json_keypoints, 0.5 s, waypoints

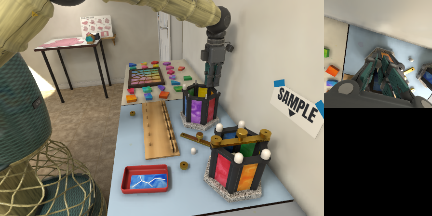R 917 -18 161, 0 0 -100, 0 -100 0, 13. Camera 650 -689 480, 7 84 -53, 99 -11 -5
{"arm": {"points": [916.6, -18.4, 280.7, 917.0, -1.8, 160.7, 917.2, -35.2, 160.7]}}

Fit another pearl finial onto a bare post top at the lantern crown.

{"arm": {"points": [917.9, -18.2, 283.4, 917.4, -5.2, 163.4, 917.6, -32.2, 163.5]}}
